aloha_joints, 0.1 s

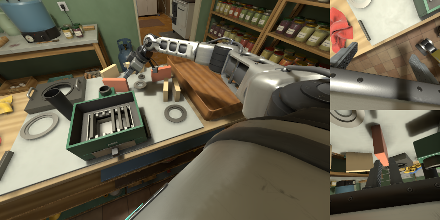R joints 72 45 -74 67 -77 50 -40, 633 -222 126, 44 54 -72, -78 63 -1, 17. L joints -18 139 28 119 121 -60 166, 407 238 289, 26 0 -97, -84 -50 -22, 110. Torso joints 404. Base. Head -38 50. Camera 101 -48 472, 50 -40 -77, -62 -78 0
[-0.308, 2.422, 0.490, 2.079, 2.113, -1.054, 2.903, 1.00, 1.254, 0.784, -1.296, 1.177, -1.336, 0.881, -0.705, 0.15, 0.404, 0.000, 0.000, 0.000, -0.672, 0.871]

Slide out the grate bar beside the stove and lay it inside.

[-0.307, 2.422, 0.491, 2.078, 2.114, -1.055, 2.902, 1.00, 1.333, 0.946, -1.388, 1.447, -1.375, 0.903, -0.567, 0.00, 0.403, 0.000, 0.000, 0.000, -0.671, 0.871]
